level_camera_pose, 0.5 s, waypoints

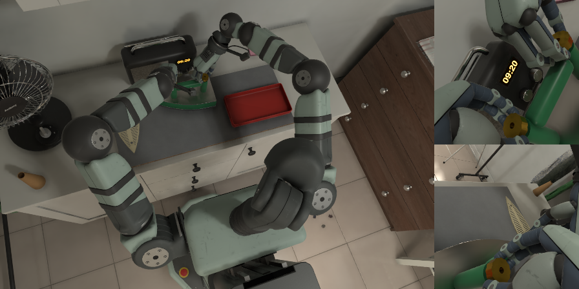R 42 870 543, 1 100 1, -80 2 -60, 20, tips 13 23 104, 20 56 105, 5 55 105, -9 35 48. L -65 870 509, 1 100 0, -2 0 -100, 20, tips 12 -24 104, 20 -57 105, 5 -55 105, -8 -34 48. Base. Camera 1016, 9 94 32, 100 -10 0
R510718386501600501420502440020t500500500i500500500m500500500r500500500 L484717377501600500498500400020t500500500i500500500m500500500r500500500 B500500500

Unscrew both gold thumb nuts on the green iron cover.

R511717385501600501447502416006t499509497i499494499m500496499r500500499 L484717377501600500537500407005t503489497i499508498m500504499r500499499
